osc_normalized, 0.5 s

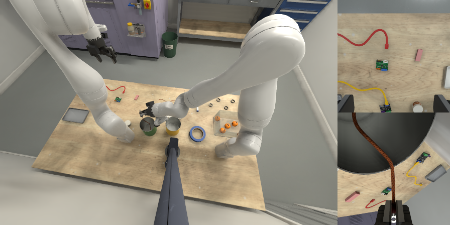R 186 217 972, 13 73 -67, -69 55 47, 5. L 415 461 1137, 0 0 -100, 0 -100 0, 85. Camera -98 9 1605, 44 7 -90, 15 -99 0

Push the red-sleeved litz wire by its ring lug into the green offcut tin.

[-0.013, -0.009, -0.037, 0.000, 0.000, 0.000, 1.00, 0.000, 0.000, 0.000, 0.000, 0.000, 0.000, -1.00]
